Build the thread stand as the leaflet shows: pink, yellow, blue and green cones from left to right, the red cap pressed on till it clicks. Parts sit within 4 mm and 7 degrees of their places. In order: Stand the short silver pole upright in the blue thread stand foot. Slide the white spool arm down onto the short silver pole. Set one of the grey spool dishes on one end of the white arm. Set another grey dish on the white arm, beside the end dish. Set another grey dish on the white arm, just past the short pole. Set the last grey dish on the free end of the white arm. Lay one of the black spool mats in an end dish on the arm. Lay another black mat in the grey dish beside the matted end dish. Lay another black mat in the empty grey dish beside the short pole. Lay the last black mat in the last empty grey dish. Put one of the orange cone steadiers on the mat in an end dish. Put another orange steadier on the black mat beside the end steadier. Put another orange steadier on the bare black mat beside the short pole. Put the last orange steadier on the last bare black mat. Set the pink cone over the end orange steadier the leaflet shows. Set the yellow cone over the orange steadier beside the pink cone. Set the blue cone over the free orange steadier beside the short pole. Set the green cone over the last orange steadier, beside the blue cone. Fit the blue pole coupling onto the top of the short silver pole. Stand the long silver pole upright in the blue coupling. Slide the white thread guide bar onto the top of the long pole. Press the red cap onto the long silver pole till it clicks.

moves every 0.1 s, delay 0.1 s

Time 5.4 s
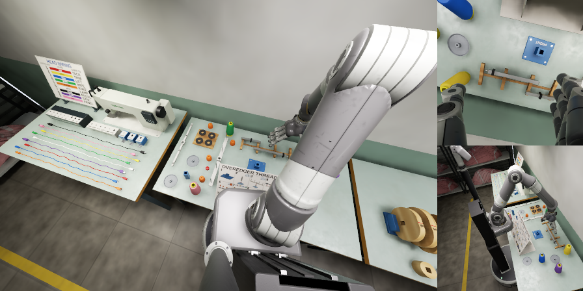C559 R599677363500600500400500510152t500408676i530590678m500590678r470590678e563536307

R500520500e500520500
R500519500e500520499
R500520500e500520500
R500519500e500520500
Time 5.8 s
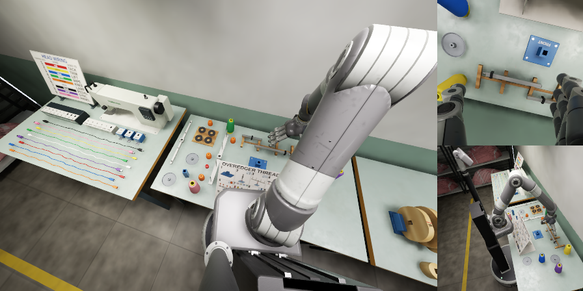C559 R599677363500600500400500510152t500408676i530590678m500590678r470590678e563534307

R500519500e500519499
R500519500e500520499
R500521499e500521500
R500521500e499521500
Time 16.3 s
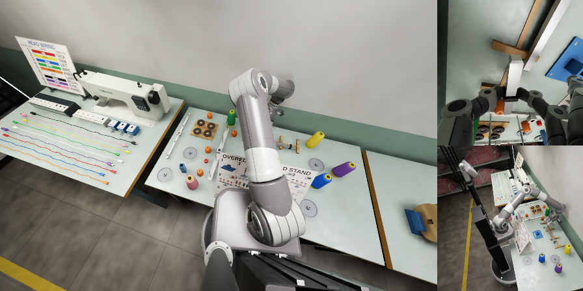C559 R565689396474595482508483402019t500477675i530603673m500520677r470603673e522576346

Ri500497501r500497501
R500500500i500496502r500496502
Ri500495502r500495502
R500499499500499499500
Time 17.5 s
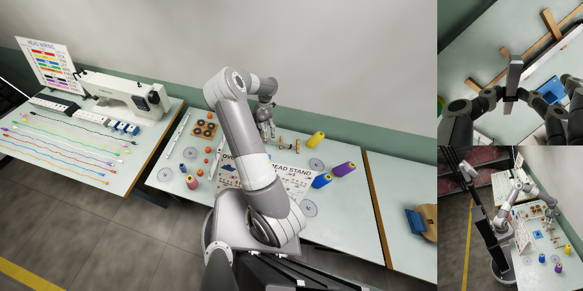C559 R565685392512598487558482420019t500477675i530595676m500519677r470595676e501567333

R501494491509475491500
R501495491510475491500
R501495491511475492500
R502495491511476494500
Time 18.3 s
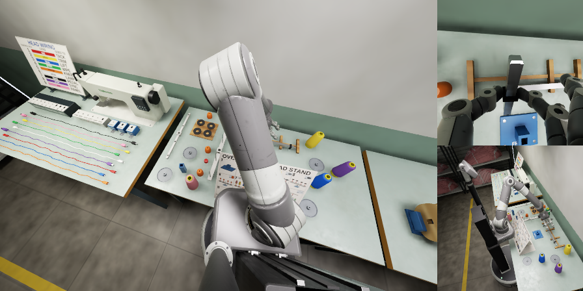C559 R567682387527592529593483467019t500477675i530595676m500519677r470595676e513542315

R502497496505491499500
R502498497504493500500
R501499498503493501500
R501498498503493500500
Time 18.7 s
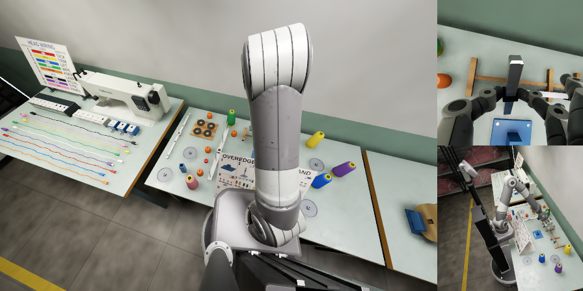C559 R567681385524589539596483480019t500477675i530595676m500519677r470595676e531535311

R501497497503494500500
R500498497504494500500
R501498498504493501500
R502498498504492501500
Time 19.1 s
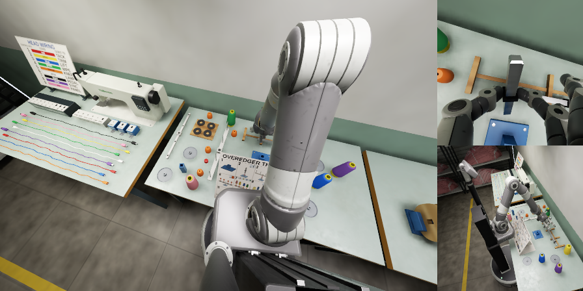C559 R568680385521587545598483487019t500477675i530595676m500519677r470595676e541533309

R502498497504491501500e531498493
R501498497505490501500
R501498497505490501500e527500493
R502498496505490501500e523501493
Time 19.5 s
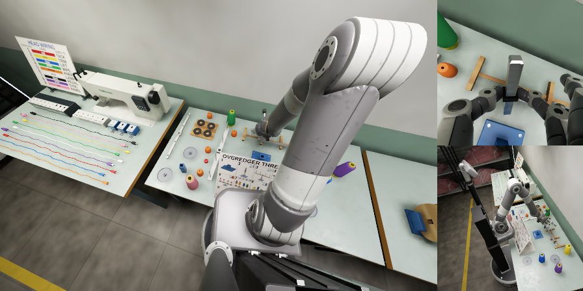C559 R568680384514584553599484500019t500477675i530595676m500519677r470595676e555532306

R502498496506488502500e526502492
R503498495507485502500e530504492
R503498495508484503500e531505492
R502498495508484504500e533507492
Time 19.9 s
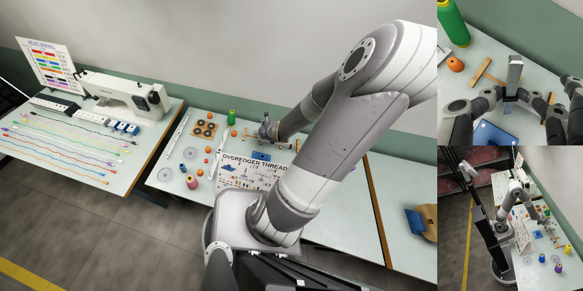C559 R569679382502579562597485516019t500477675i530595676m500519677r470595676e565533303

R503498495508483504500e538510490
R505498494508482505500e541512488
R505498495508481505500e539514489
R504498495507481506500e531515495
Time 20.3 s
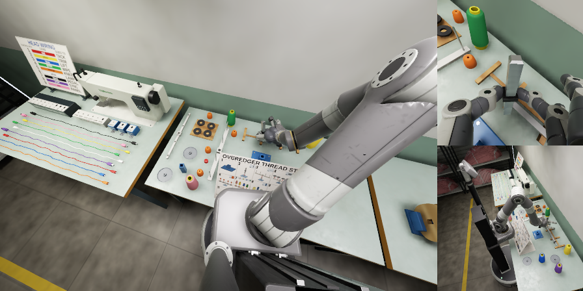C559 R569677380481570569591487539019t500477675i530595676m500519677r470595676e580536298

R504498496507482507500e522515503
R505498495508479508500e524519506
R505498494508476509500
R506497493507475510500
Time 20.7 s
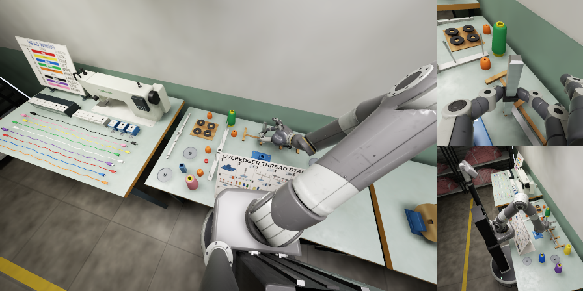C559 R570675378450557565574489566019t500477675i530595676m500519677r470595676e596546298

R505497493506475511500
R505495489504480509500
R505492483502486507500
R499488472502493504500
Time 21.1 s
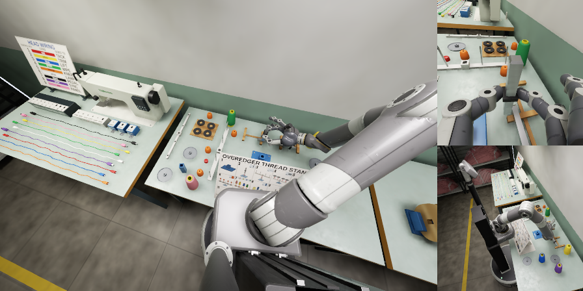C559 R571673373424544548550492586019t500477675i530595676m500519677r470595676e604555299

R493489464
R487498467500500500500
R483511475
R487519485
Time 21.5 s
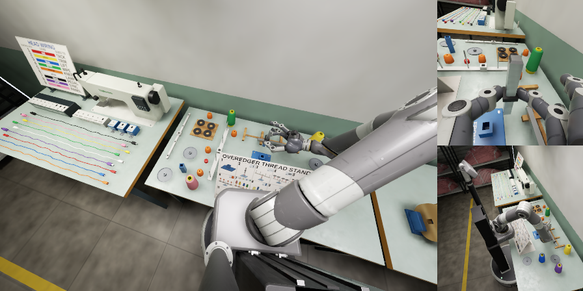C559 R569670361422541546547492588019t500477675i530595676m500519677r470595676e603551296

R493520493
R497513498
R499505500
hold
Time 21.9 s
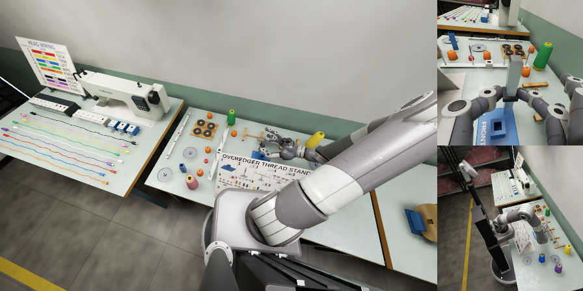C559 R564678356421541546547492588019t500477675i530595676m500519677r470595676e606555297

hold
R509501488499497500500
R516503478497495501500
R513506483
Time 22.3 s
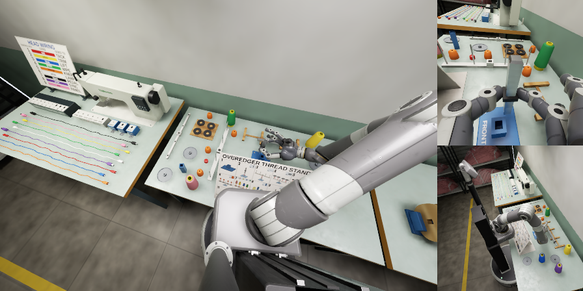C559 R566678354420542544545493589019t500477675i530595676m500519677r470595676e607555297

R504509494
R499512500
R500515501
R501517500
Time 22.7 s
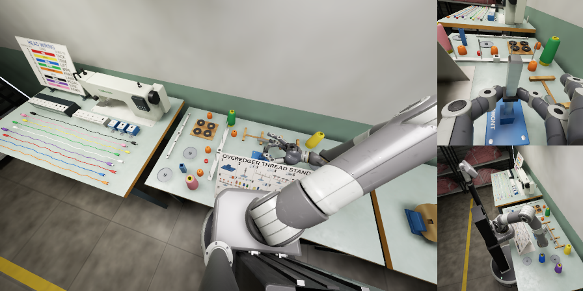C559 R569683350419542541543495590019t500477675i530595676m500519677r470595676e610560298

R500518500e510516504
R500515500e509513502
R500510500
R500505500
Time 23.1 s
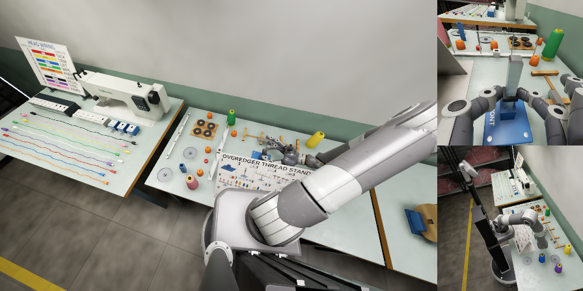C559 R569690350419541541543495590019t500477675i530595676m500519677r470595676e614566299

hold
hold
Rt500518493m500473488
R501500500t500506498m500490497
R501500499t500499500m500501500
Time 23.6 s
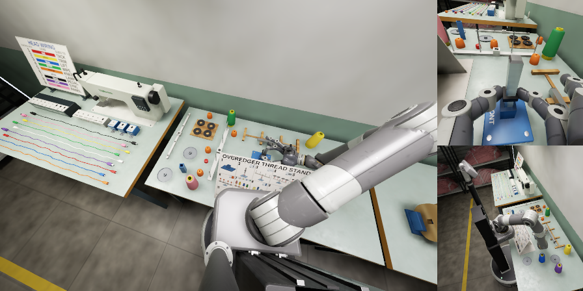C559 R569691350419542541543495590020t500477675i530595676m500520677r470595676e614566300

R503499498t500498500m500502500
R509495496t500497500m500503500
R516490493t500496500m500503500
R518478491
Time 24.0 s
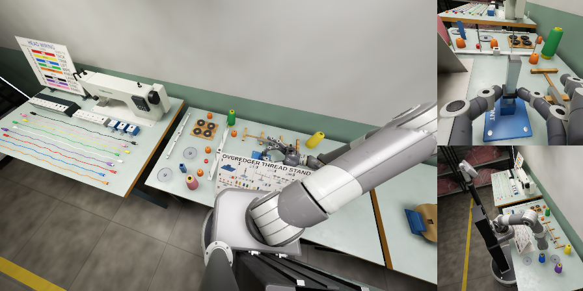C559 R573688348419542541543495590027t500473675i530595676m500523677r470595676e614564297

R516466492i500508496m500503500r500508496
R511454495t500498500i500519490m500503500r500519490
R506446497i500520488r500520488
R503442498i500516489r500516489
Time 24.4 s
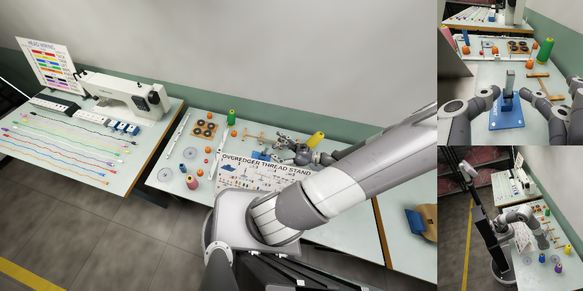C559 R578669345420543541543495590033t500470676i530611668m500527677r470611668e605550290

R502442498i500511491m500501500r500511491e469466476
R505448497i500509493r500509493
R507455496i500506495r500506495
R506466497
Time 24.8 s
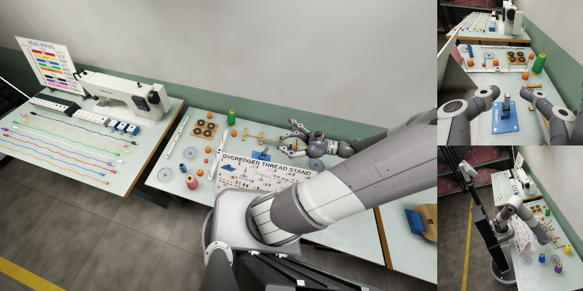C559 R580646344420543541543495590034t500470676i530624657m500528677r470624657e591536281

R505477499
R503489500i500503497r500503497
hold
R499500500
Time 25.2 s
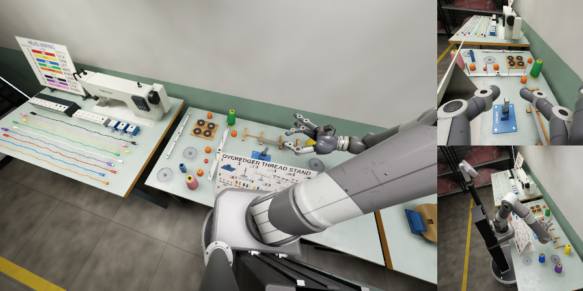C559 R582640343419542541543495590034t500470676i530622659m500528677r470622659e588534279

hold
hold
R500500500 B499500500
B491500500
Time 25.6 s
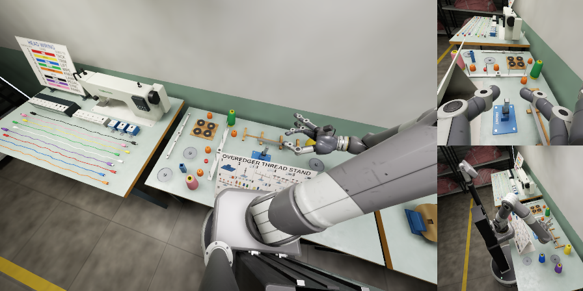C559 R582640343419542541543495590034t500470676i530622659m500528677r470622659e588534279

B479500500
B473500500
B478500500
hold
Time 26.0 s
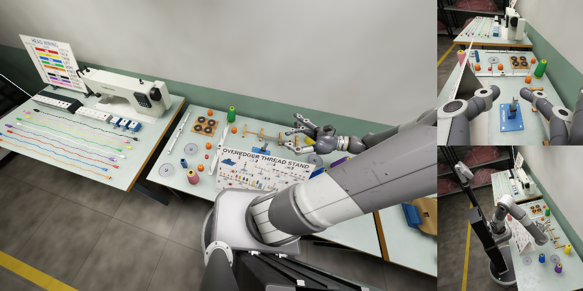C559 R582640344419542541543495590034t500470676i530622659m500528677r470622659e588534280

hold
hold
hold
hold
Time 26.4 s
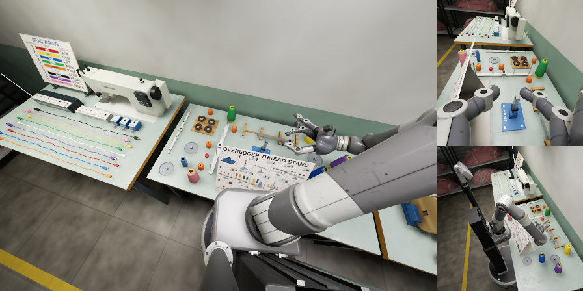C559 R582640343419542541543495590034t500470676i530622659m500528677r470622659e588534279

hold
hold
hold
hold
R491502506499501499500t500496500m500504500
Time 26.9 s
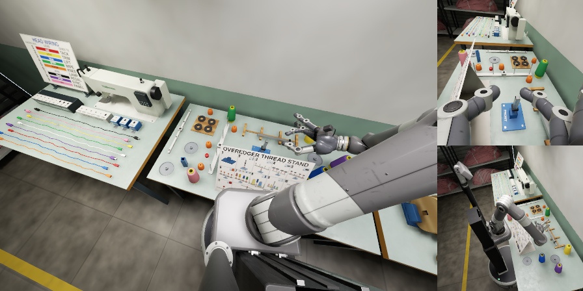C559 R582640343419542541543495590034t500470676i530622659m500528677r470622659e588534279

R481505514498502498500t500488500m500512500
R469508522497504497500t500480500m500520500
R461511528496506497500t500478500m500521500
R455515531495507496500t500484500
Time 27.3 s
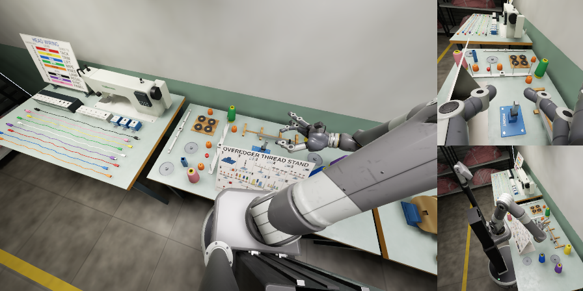C559 R572643351422546543547497588062t500457676i530622659m500542678r470623659e582531282

R451518533495508494500m500508500
R449521532494510493500
R449522530493512493500
R449524528492514491500
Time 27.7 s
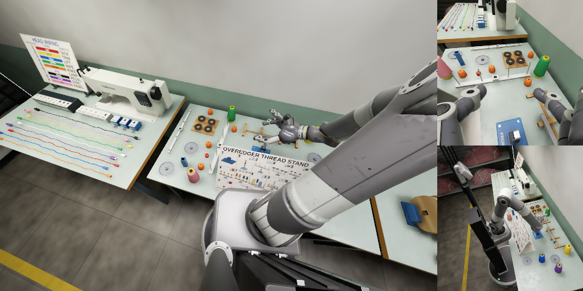C559 R551652365432555548557501582084t500445676i530622659m500553678r470623659e572529288

R449524526491516490500
R451523521489519489500
R455521517487521488500
R461517511486521489500
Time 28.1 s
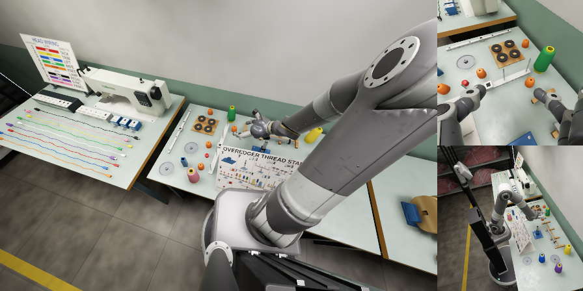C559 R530663376453572552576503565085t500445676i530623659m500553678r470623659e559527293

R466514507486521490500
R470510504485522492500
R472508501483522493500
R477506500483522494500e487506517
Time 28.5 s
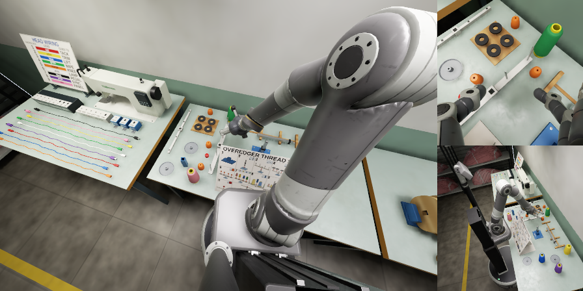C559 R516669379479587544593504536085t500445676i530623659m500553678r470623659e550528298

R481505499483522496500e488508519
R481504496482522498500
R485504496482523500500
R488505495483522502500
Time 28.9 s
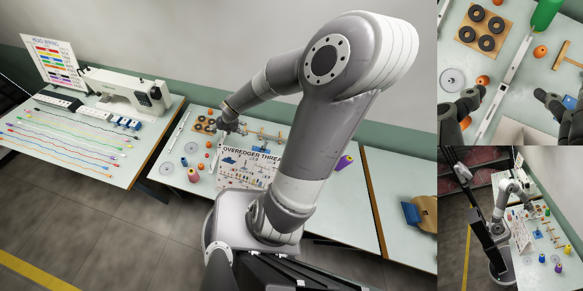C559 R508671378494596526600504506085t500445676i530623659m500553678r470623659e547530304

R490507494484521503500
R493511495488517503500
R497514497492511503500
R499510498496505502500
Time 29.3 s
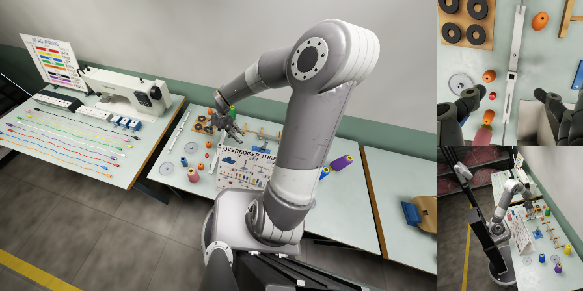C559 R503675375495600505596506473085t500445676i530623659m500553678r470623659e547536314

hold
hold
R501515500t500503500i500502498m500497500r500502498
R501531500t500511500m500489500
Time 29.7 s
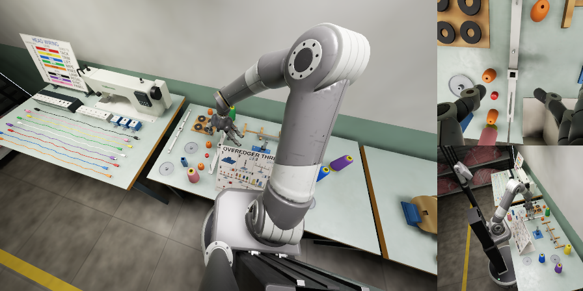C559 R503678375494600502595507469085t500445676i530623659m500553678r470623659e547539318

R500540500t500512500m500488500e495519524
R500540500501500499500t500512500m500488500e494520524
R501536500t500512500m500488500e492519521
R500530500t500512500m500488500
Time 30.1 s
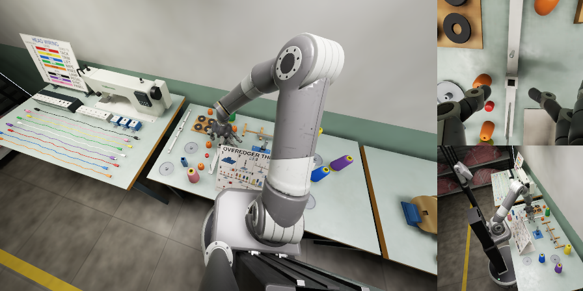C559 R503693375494600502595506469063t500455676i530622660m500542678r470622660e545546326

R500521499t500512500m500488500
R500513499t500512500m500488500
R501506500t500512500m500489500
Rt500507498i500502498m500491497r500502498
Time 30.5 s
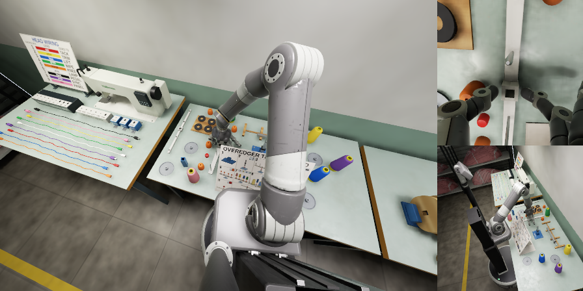C559 R503703375495600502595506469035t500469676i530621660m500528678r470622660e542551332

Rt500501500i500503497m500500501r500503497
Rt500510497i500501499m500484495r500501499
Rt500521492i500499501m500469487r500498501
R500498500t500528488i500495504m500459479r500495504
R500488500i500493506m500461479r500493505
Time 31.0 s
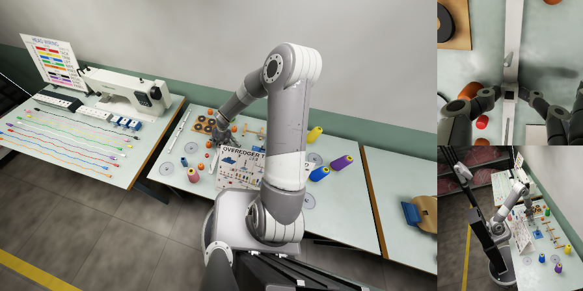C559 R503704375495600502595506469024t500474675i530619662m500522678r470617663e542551332

R500475500i500492506m500461480r500495504
R500460500t500526489i500493505m500462480r500497502
R501448500t500525490m500462481
R501440500e515472466
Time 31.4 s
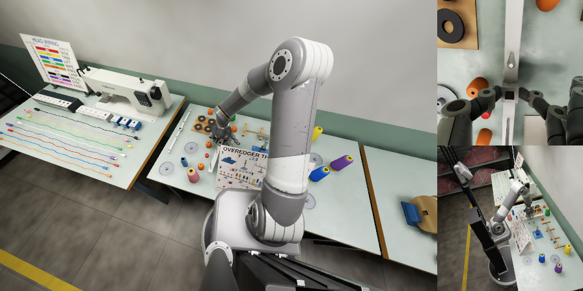C559 R503694375495600503595506469023t500475675i530610669m500522678r470608670e544546326

R502437500i500501499m500463481r500501499
R504436501t500524490
R504436501m500463482
R504436501
